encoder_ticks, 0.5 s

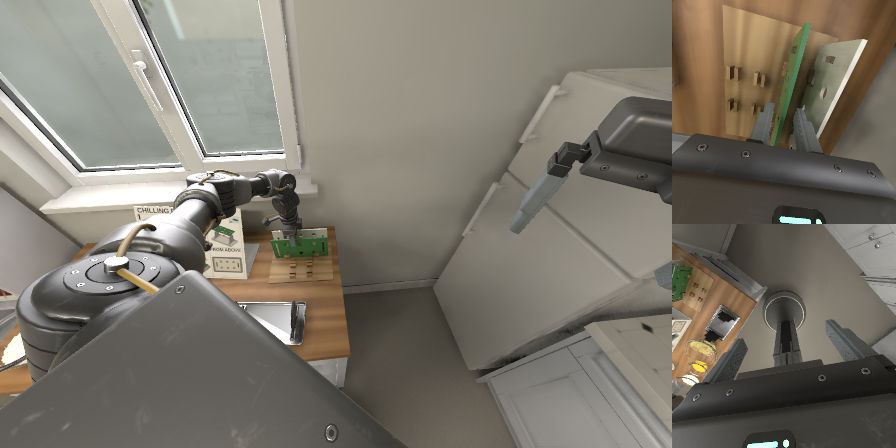R joints 161 10 -122 113 -44 58 -163, 377 -83 664, 0 0 -100, 0 -100 0, 110. L joints 60 51 -80 56 -69 -8 41, 515 532 123, -1 0 -100, 78 62 -1, 29. Torso joints 921. Base. Head 34 46. Camera 117 46 838, 58 39 -72, 57 -83 0
3878,2166,660,3329,1551,2706,192,110,2727,2624,1142,2689,1268,1957,2512,29,921,0,0,2048,2440,2568

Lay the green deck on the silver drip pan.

3878,2166,660,3329,1551,2706,192,110,2723,2626,1143,2698,1274,1950,2516,0,921,0,0,2048,2439,2567
